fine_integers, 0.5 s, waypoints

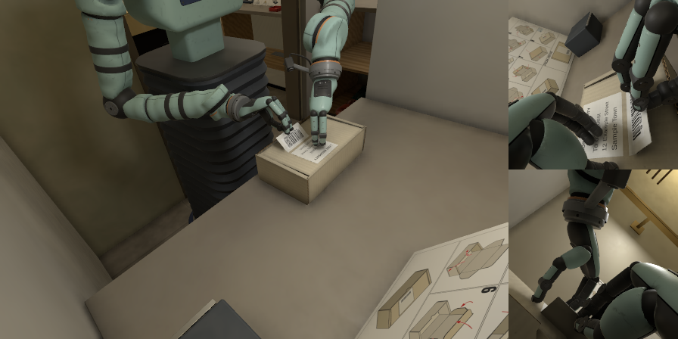R 428 -139 938, 82 4 -57, 57 0 82, 0, tips 14 32 103, 17 39 104, 3 40 104. L 485 -110 922, 2 -3 -100, -54 84 -3, 30, tips 13 -18 104, 17 -61 105, 4 -61 105. Base. Camera 775 -571 1286, -57 52 -63, 74 66 -12
42810,-13947,93764,16364,16705,8961,0,1382,3192,10279,1731,3897,10378,276,3952,10439,48544,-11010,92234,-8825,30045,-522,3010,1273,-1804,10438,1746,-6083,10518,362,-6066,10511,0,0,0

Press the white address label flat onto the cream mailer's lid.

42822,-13934,93738,16364,16710,8959,0,1427,3836,10086,1680,3346,10128,326,3801,10390,48547,-10923,91502,-8847,30027,-502,3004,1269,-1820,10443,1749,-6064,10515,362,-6156,10554,7,-7,0
